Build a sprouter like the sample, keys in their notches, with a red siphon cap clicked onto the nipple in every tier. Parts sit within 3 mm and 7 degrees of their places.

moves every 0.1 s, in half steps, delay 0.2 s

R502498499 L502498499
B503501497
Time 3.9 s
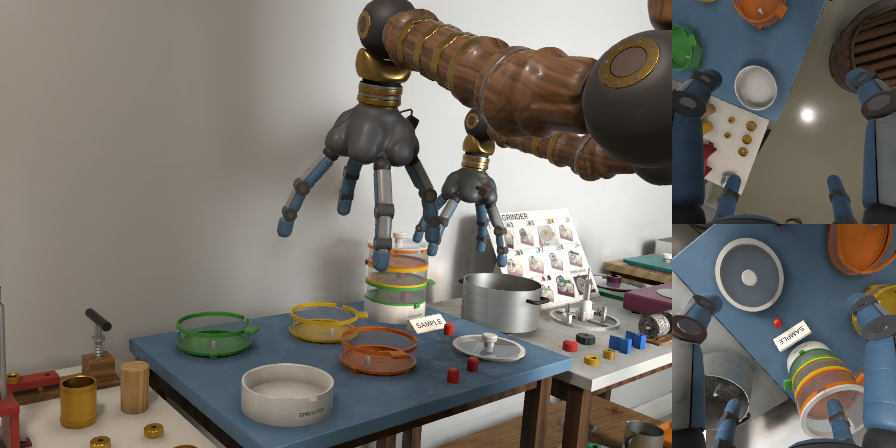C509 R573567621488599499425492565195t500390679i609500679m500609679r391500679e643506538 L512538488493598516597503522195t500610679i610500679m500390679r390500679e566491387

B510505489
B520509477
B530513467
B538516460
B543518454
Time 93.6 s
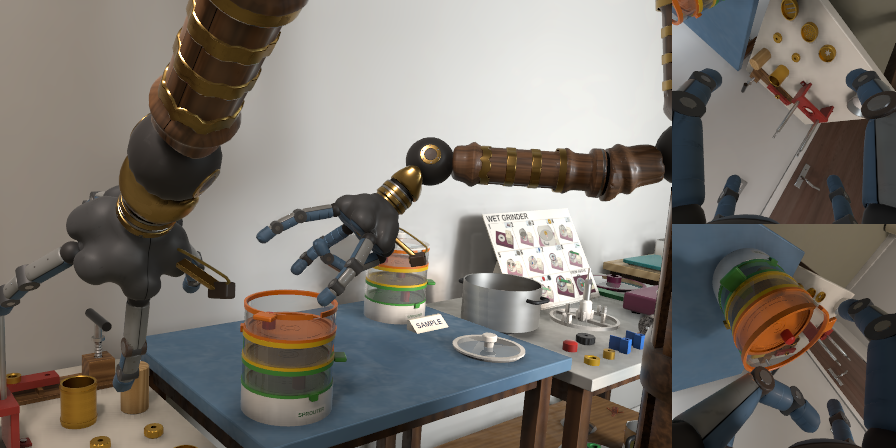C509 R499564524433572480431430481055t500535622i600500679m500610679r400500679e650504518 L434553444456564563537577448195t500610679i610500679m500390679r390500679e512441336

R597532576501492503500t500500499
R597532576499494502500
R597532576499494502500
R597532576499492502500
R598532574499492502500
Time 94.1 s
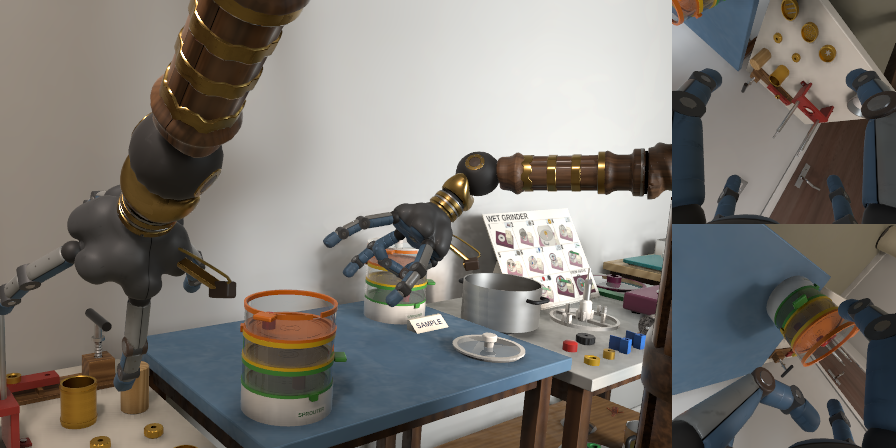C509 R525571544433570475434428476055t500535621i600500679m500610679r400500679e665500517 L434553444456564563537577448195t500610679i610500679m500390679r390500679e512441336

R596532573500494500500
R595532575500494500500
R595530575499492502500
R595530575499492502500
R595532575500494500500
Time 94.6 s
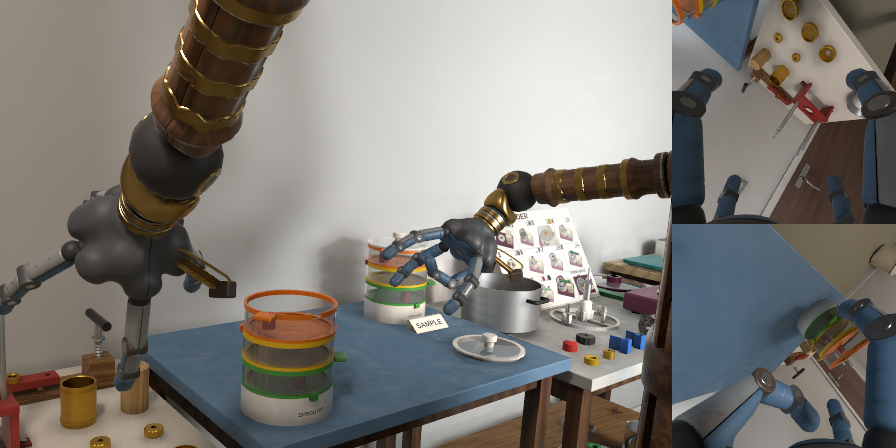C509 R554581567434568469438427471055t500535621i600500679m500610679r400500679e670498519 L434553444456564563537577448195t500610679i610500679m500390679r390500679e512441336

R596532573500494500500
R596532573499492502500
R593532574500492500500
R588530571500494500500
R579528563500494500500
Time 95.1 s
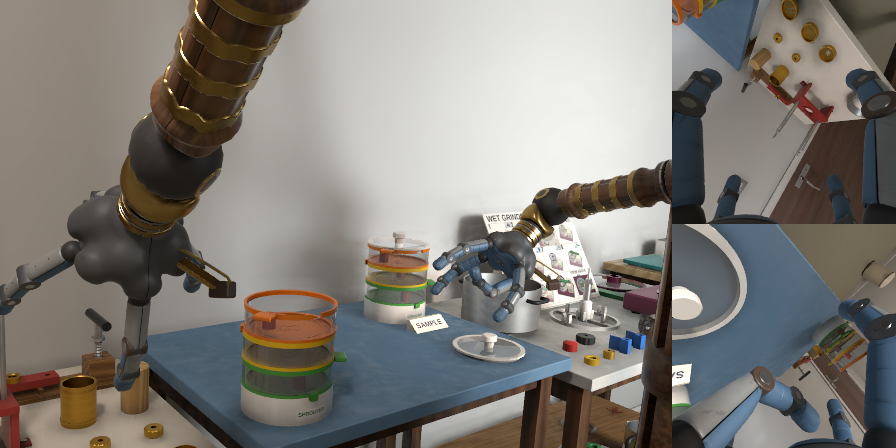C509 R580589587435567464442425468056t500535621i600500679m500610679r400500679e666500526 L434553444456564563537577448195t500610679i610500679m500390679r390500679e512441336

R560520545
R538512527499498497500
R520506514
hold
hold
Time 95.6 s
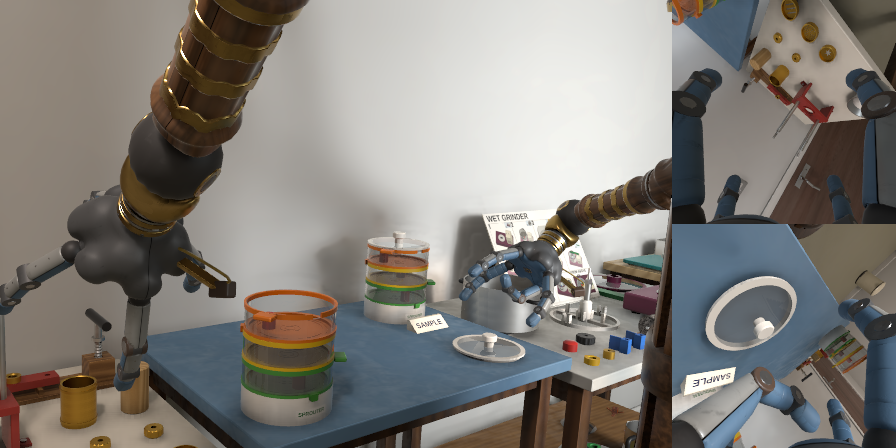C509 R593594597435566461444424467055t500535621i600500679m500610679r400500679e660502534 L434553444456564563537577448195t500610679i610500679m500390679r390500679e512441336

hold
hold
hold
R502502501
hold
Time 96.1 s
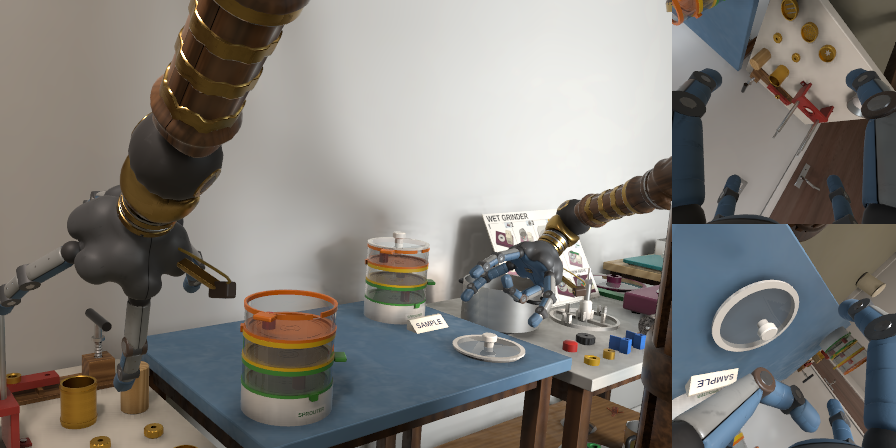C509 R593594598436566461443425466055t500535621i600500679m500610679r400500679e660502534 L434553444456564563537577448195t500610679i610500679m500390679r390500679e512441336

hold
hold
Ri492500500r509500500
Ri478500503r522500503
Ri478500503r522500503
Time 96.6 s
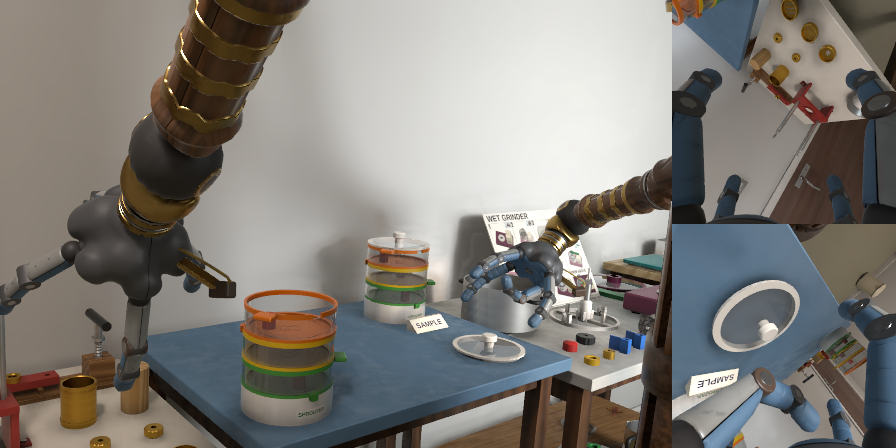C509 R593594598436566461443425466056t500535621i598500679m500610679r402500679e660502534 L434553444456564563537577448195t500610679i610500679m500390679r390500679e512441336

Ri478500501r521500501
Ri479500500r521500500
Ri479500499r521500499
Ri480500498r519500499
Ri481500497r518500498
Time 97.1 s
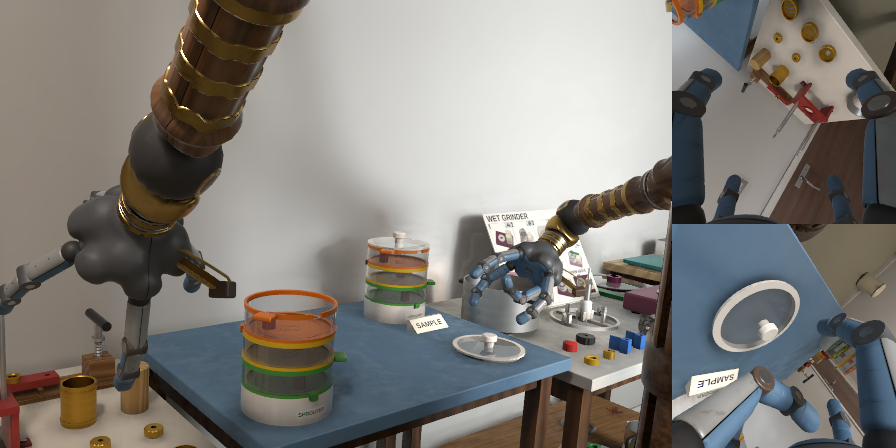C509 R593594598436566461443425466055t500535621i563500682m500610679r437500681e660502534 L434553444456564563537577448195t500610679i610500679m500390679r390500679e512441336

Ri486500498r515500498
Rt500499499
hold
hold
R499512497t500500501
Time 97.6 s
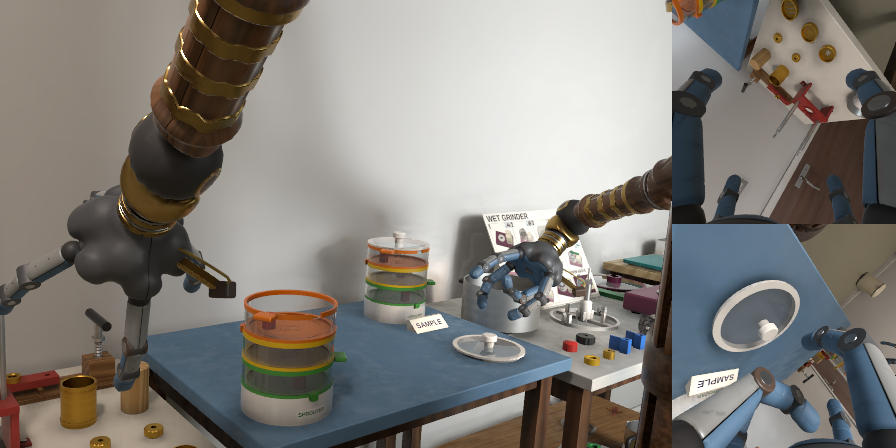C509 R593594598436566461443425466056t500534620i543500679m500610679r457500679e660502534 L434553444456564563537577448195t500610679i610500679m500390679r390500679e512441336

R494526494
R488540493502500501500
R488546493503498499500
R492544493
R497538498
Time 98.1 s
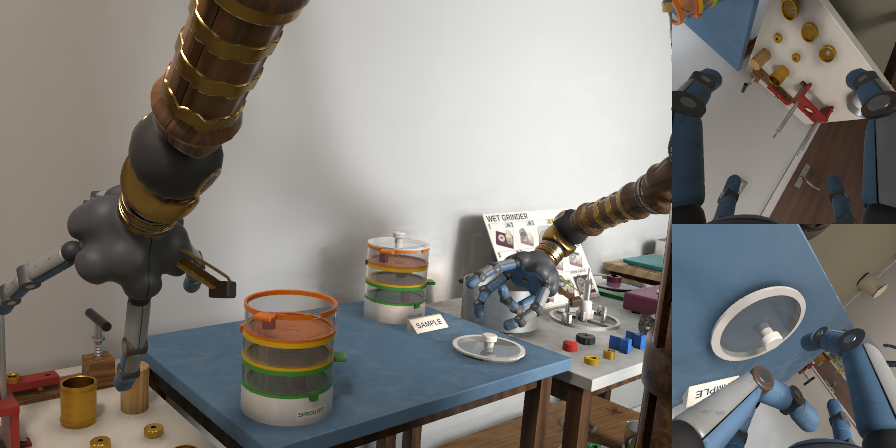C509 R591602596436566461443425466056t500534621i543500679m500610679r458500679e656503536 L434553444456564563537577448195t500610679i610500679m500390679r390500679e512441336

R503528499
R503518499
R502508501
R502502501
hold
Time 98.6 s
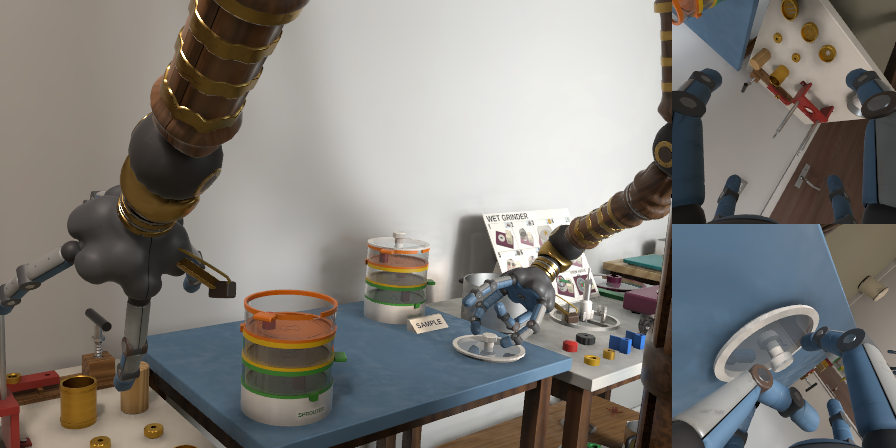C509 R590609596436567461443425465056t500534621i543500679m500610679r458500679e652503539 L434553444456564563537577448195t500610679i610500679m500390679r390500679e512441336

hold
Ri490500500r510500500
Ri491500501r509500501
Ri491500501r509500501
Ri491500501r509500501
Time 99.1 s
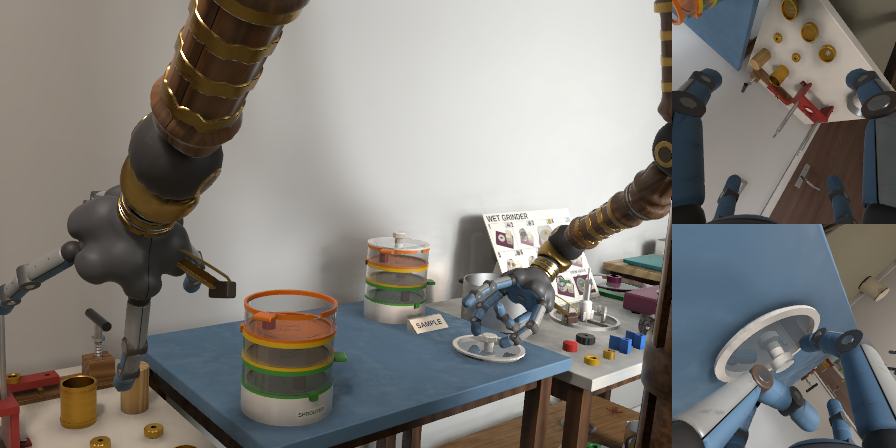C509 R590609596436567462443426465056t500534621i536500679m500610679r464500679e652503539 L434553444456564563537577448195t500610679i610500679m500390679r390500679e512441336

Ri491500500r509500500
Ri491500500r509500500
Ri491500500r509500500
Ri490500499r510500499
Ri490500498r510500498
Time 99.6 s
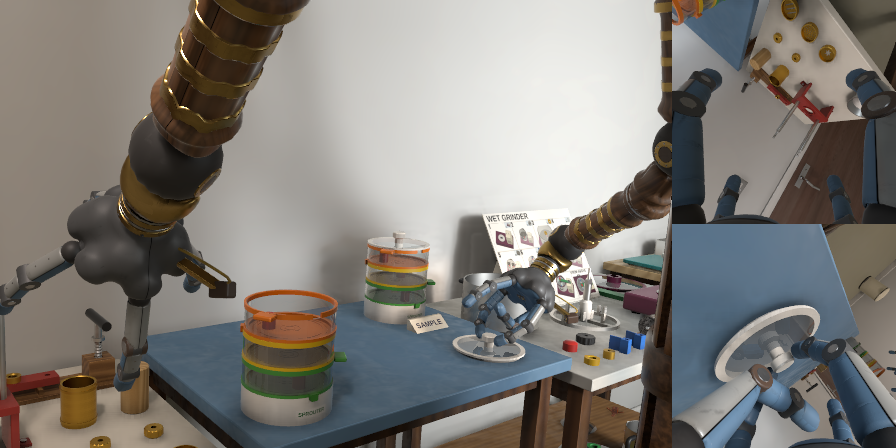C509 R590609596436567462443426465056t500534621i525500681m500610679r476500681e652503539 L434553444456564563537577448195t500610679i610500679m500390679r390500679e512441336

Ri489500497r512500497
Ri487499496r513499496
hold
R500498500
R494478494
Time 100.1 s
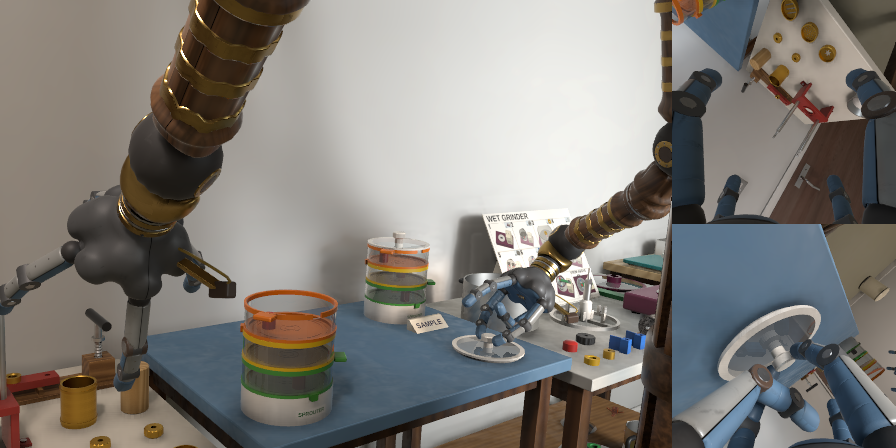C509 R590609596436567462443426465056t500534621i524501683m500610679r477501683e652503539 L434553444456564563537577448195t500610679i610500679m500390679r390500679e512441336

R485456486e529496471
R463444469e540494461
R444442453e538492460
R430442442e534490462
R419444436e530490469
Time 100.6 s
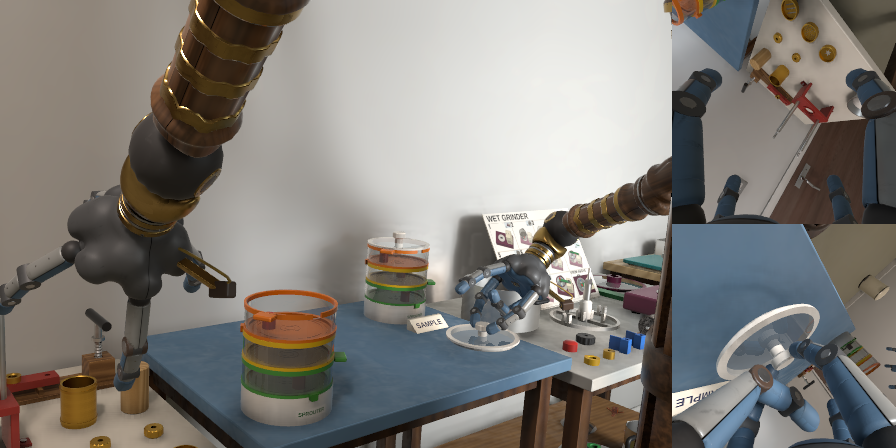C509 R582598589437568462442426465056t500534621i524499684m500610679r477499683e660502530 L434553444456564563537577448195t500610679i610500679m500390679r390500679e512441336

R414444433
R414444433
R416444434
R414444433
R417444432
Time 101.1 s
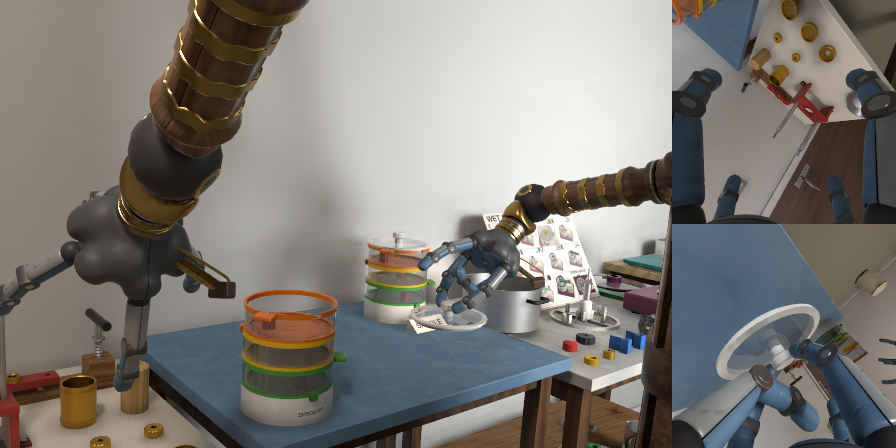C509 R556581569437568462442426465056t500534621i524499684m500610679r477499683e666500523 L434553444456564563537577448195t500610679i610500679m500390679r390500679e512441336

R417444432
R416444434
R416442434
R414444433499502502500
R415446431
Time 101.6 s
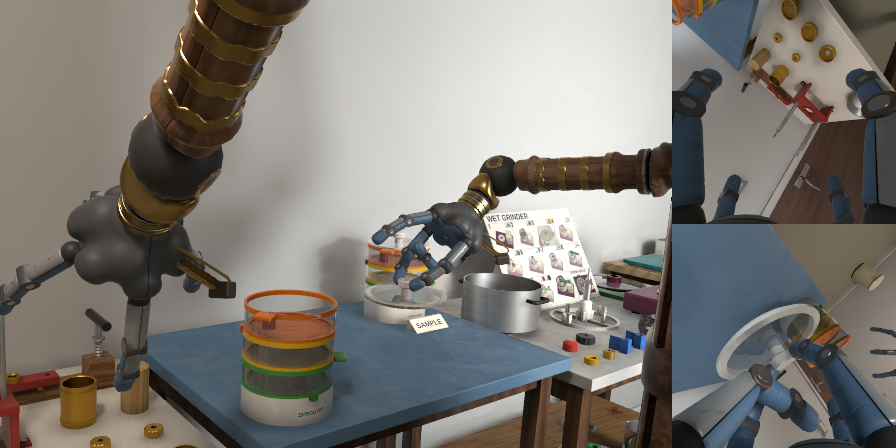C509 R534567552437567462442426465056t500534621i524499684m500610679r477499683e664501522 L434553444456564563537577448195t500610679i610500679m500390679r390500679e512441336

R413458430
R410472428
R407486426
R405494425
R410500428
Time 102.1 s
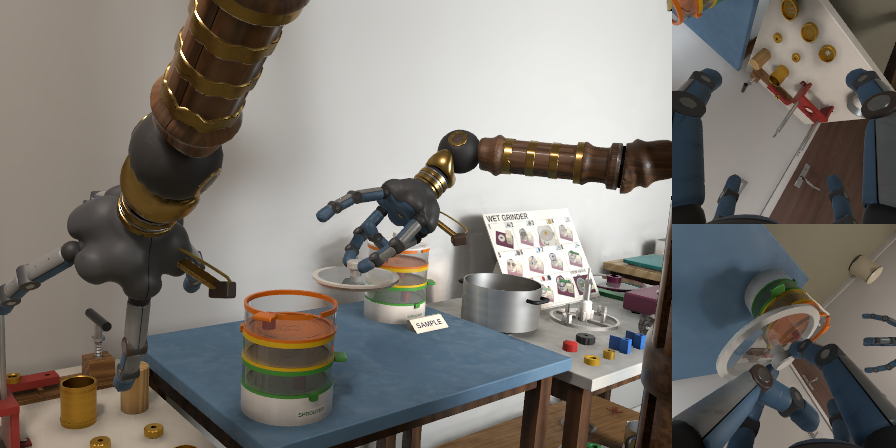C509 R509558533436567462442426466056t500534621i524499684m500610679r477499683e651504524 L434553444456564563537577448195t500610679i610500679m500390679r390500679e512441336

R419504433
R436508448
R459510467
R484508484
R498502496
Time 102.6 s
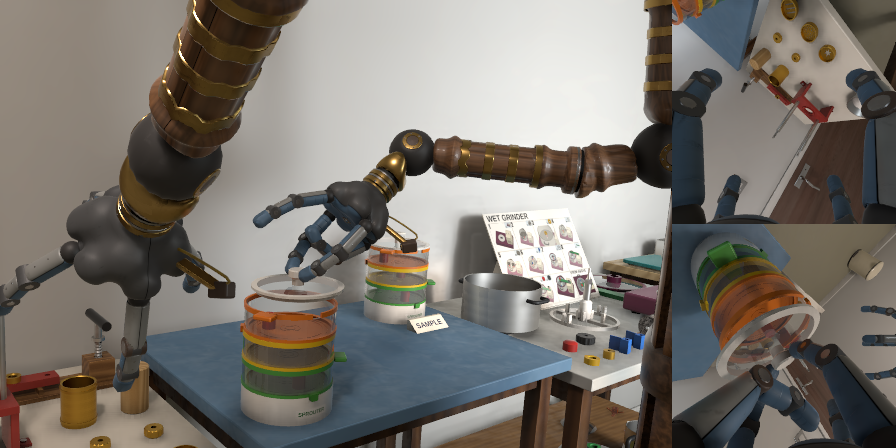C509 R488560516436567462442426466056t500534621i524499684m500610679r477499683e636507526 L434553444456564563537577448195t500610679i610500679m500390679r390500679e512441336

hold
hold
hold
R504502500499500502500
R504506500
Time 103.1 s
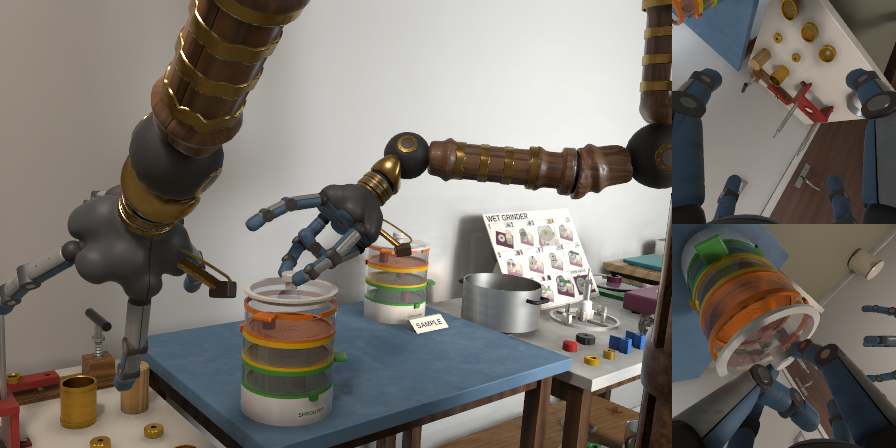C509 R487560516436567462442426466056t500534621i524499684m500610679r477499683e635507526 L434553444456564563537577448195t500610679i610500679m500390679r390500679e512441336

R504510500
R503512502
R502510501
R502508501
R503508499
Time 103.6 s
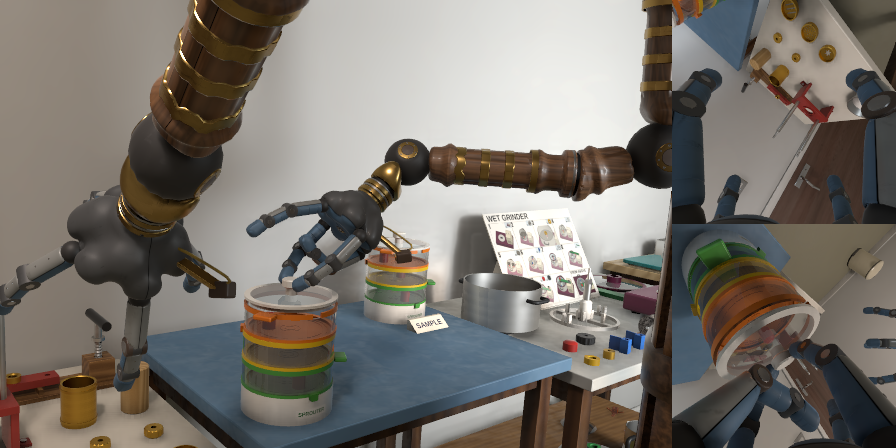C509 R487563516436566462443425466056t500534621i524499684m500610679r477499683e635507526 L434553444456564563537577448195t500610679i610500679m500390679r390500679e512441336

R504508500
R504506500
hold
R503502502
hold
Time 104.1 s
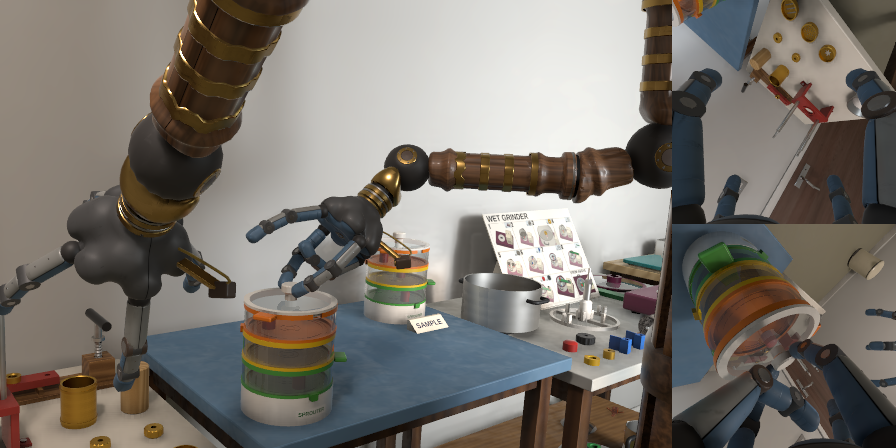C509 R488565516436566462443425466056t500534621i524500684m500610679r477500683e635507526 L434553444456564563537577448195t500610679i610500679m500390679r390500679e512441336

hold
hold
Ri509500500r491500500
hold
Ri509499500r491500500
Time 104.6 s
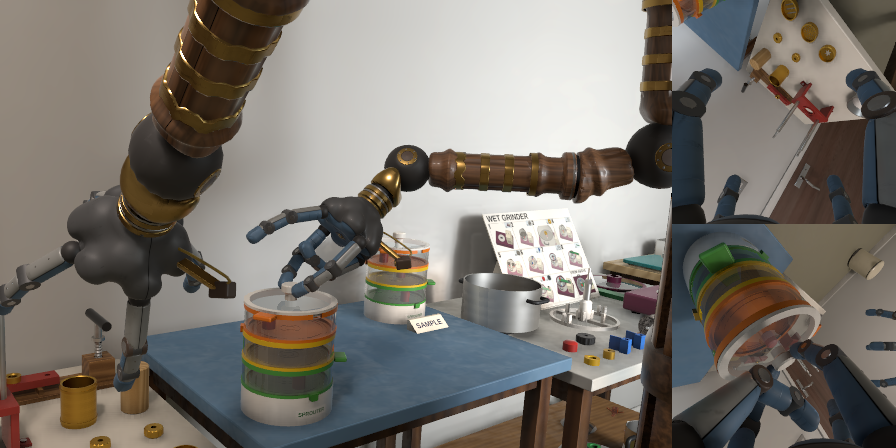C509 R488565516436566462443425466056t500534621i525501684m500610679r477500683e635507526 L434553444456564563537577448195t500610679i610500679m500390679r390500679e512441336

Ri509499499r491500499
R503498499i509500499r491500499
Ri509500499r491500499
Ri508500498r491500498
Ri504500498r495500498
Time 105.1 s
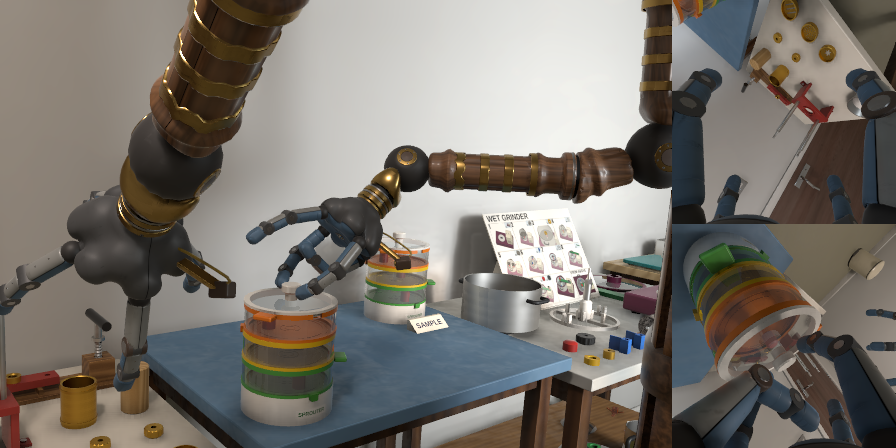C509 R488565516436566462443425466056t500534621i539500682m500610679r462500682e635507526 L434553444456564563537577448195t500610679i610500679m500390679r390500679e512441336

Ri501500497r498500498
hold
hold
hold
hold
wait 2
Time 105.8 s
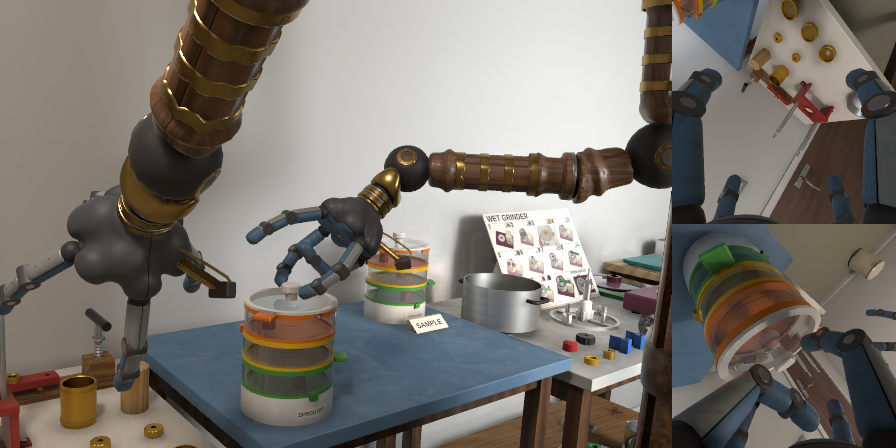C509 R488565516436566462443425466056t500534621i542500679m500610679r458500679e635507526 L434553444456564563537577448195t500610679i610500679m500390679r390500679e512441336

R503496499
hold
hold
hold
hold
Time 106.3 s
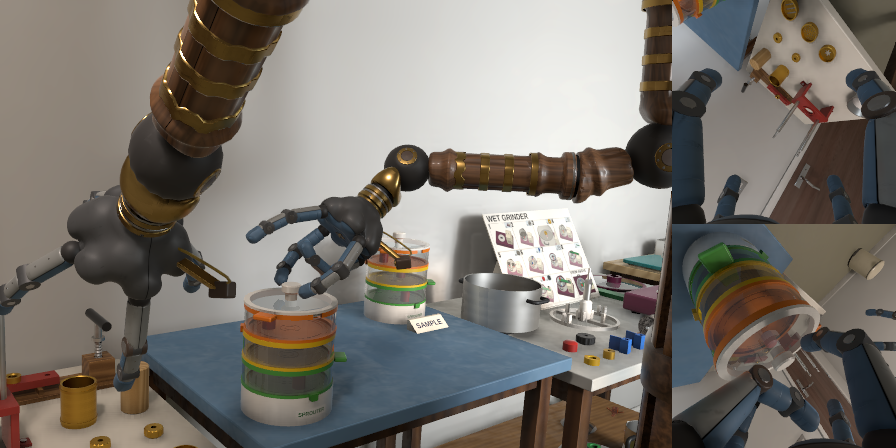C509 R488565516436566462443425466056t500534621i542500679m500610679r458500679e635507526 L434553444456564563537577448195t500610679i610500679m500390679r390500679e512441336

R503480502
R503462502
R503448499
R503440499
R502446501
R502462501
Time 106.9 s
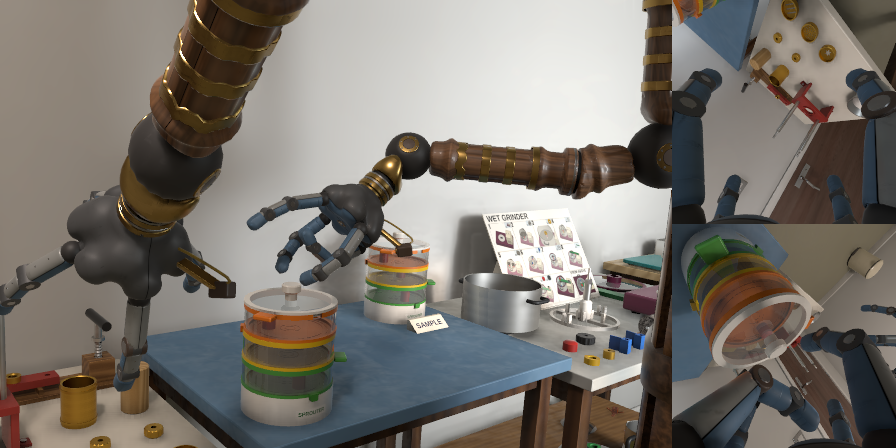C509 R488557516436566462443425466056t500534621i542500679m500610679r458500679e636507526 L434553444456564563537577448195t500610679i610500679m500390679r390500679e512441336

R502478501
hold
hold
R503500499
hold
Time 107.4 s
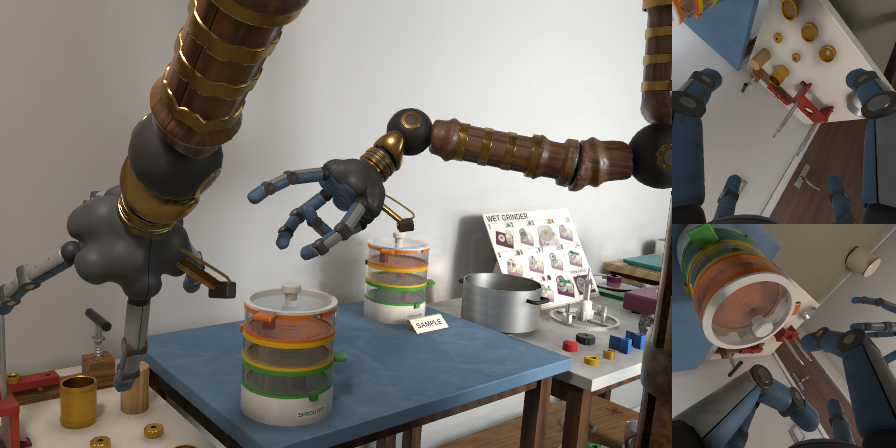C509 R488550516436567462443425466056t500534621i542500679m500610679r458500679e636507526 L434553444456564563537577448195t500610679i610500679m500390679r390500679e512441336

hold
R522490510t500473535i502500500m500436501r498500500
R540480523t500434554i508500500m500443501r492500499
R562470537t500422546i513500500m500462496r487500499
R576464545t500437521i516500500m500498496r483500500
R578464544t500460506i517500500m500511499r482500501e558490500
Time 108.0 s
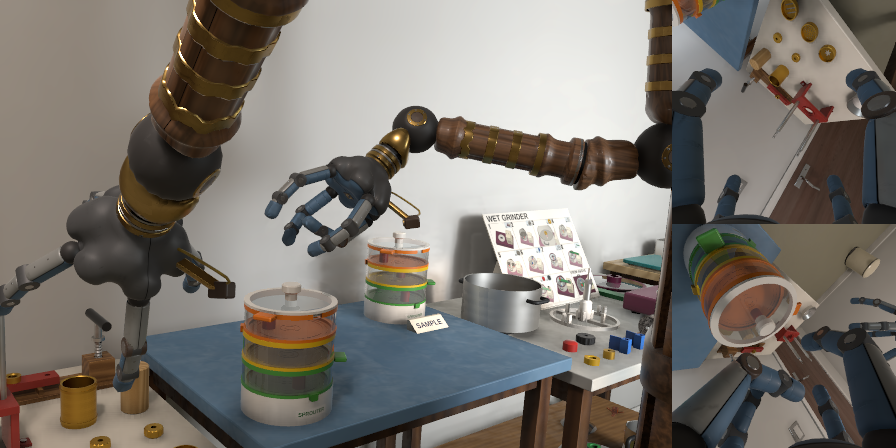C509 R493547519436566462443425466049t500489667i547500679m500558681r454500679e642506525 L434553444456564563537577448195t500610679i610500679m500390679r390500679e512441335

R572468540t500473501i518500500m500516500r482500500
R552476531t500479500i518500500m500518500r482500500
R532486521t500482500i518500500m500518500r482500500
R515492509t500483500i518500500m500518500r482500500
Rt500483500i518500500m500518500r482500500
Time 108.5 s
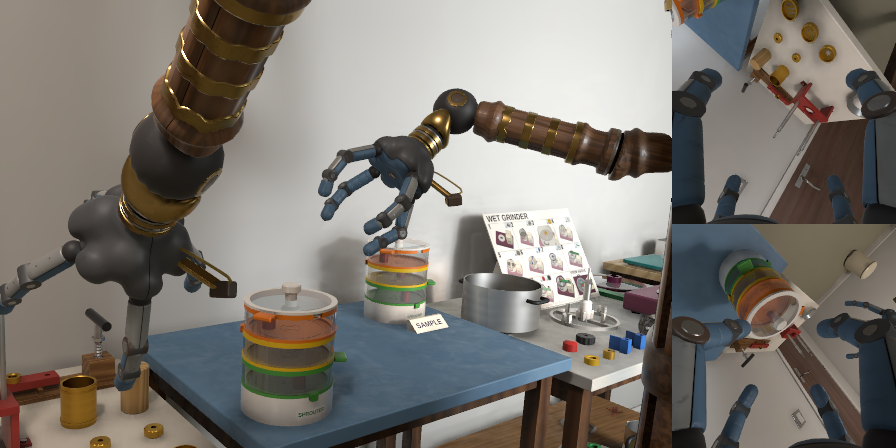C509 R510539529435566462443425466130t500425679i574500679m500574679r426500679e654504524 L435553444456564563537577448195t500610679i610500679m500390679r390500679e512441336

Rt500482500i518500500m500518500r482500500
Rt500483500i518500500m500517500r483500500
Rt500486500i516500499m500515499r485500499
hold
Rt500496500i504500500
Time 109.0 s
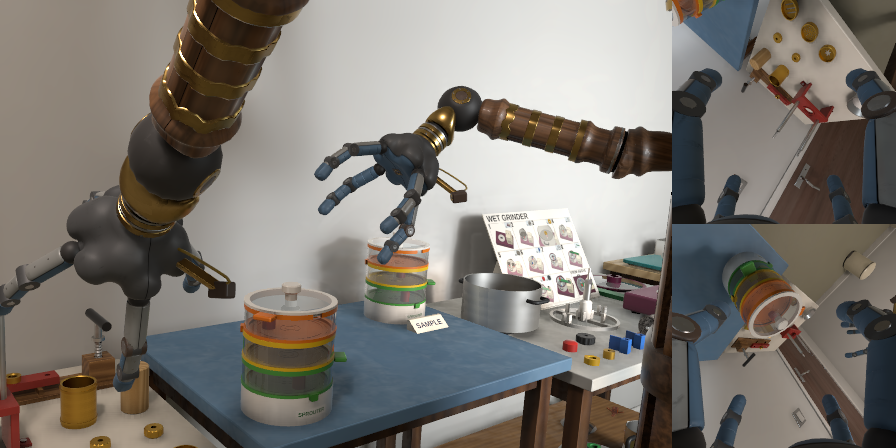C509 R511538530436566462443425466192t500394679i606500679m500606679r395500679e655504524 L434553444456564563537577448195t500610679i610500679m500390679r390500679e512441336

Rt500499500
hold
hold
hold
hold
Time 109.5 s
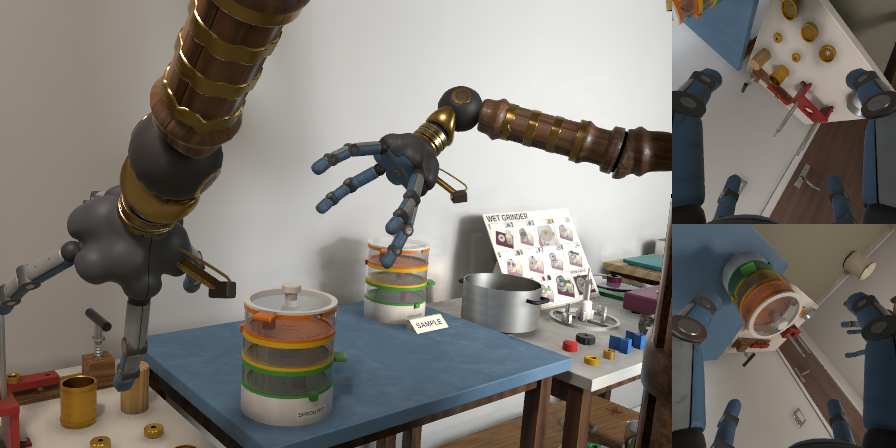C509 R511538530436566462443425466195t500390679i610500679m500610679r391500679e655504524 L434553444456564563537577448195t500610679i610500679m500390679r390500679e512441336

hold
hold
hold
hold
hold
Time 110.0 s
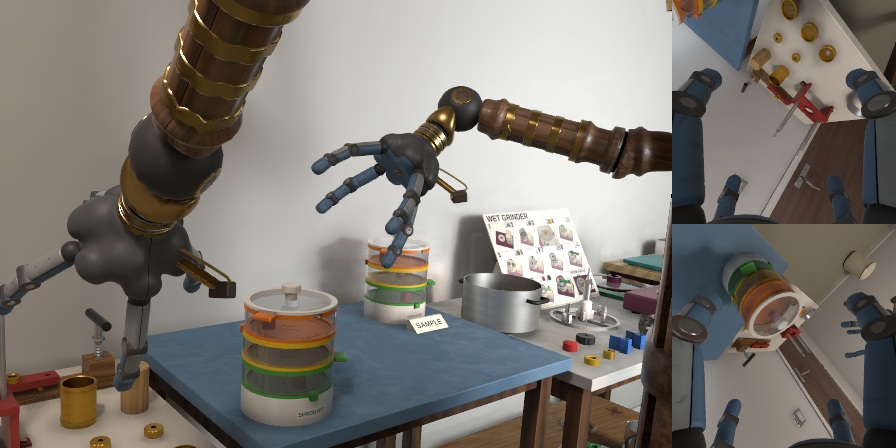C509 R511538530436566462443425466195t500390679i610500679m500610679r391500679e655504524 L434553444456564563537577448195t500610679i610500679m500390679r390500679e512441336

done
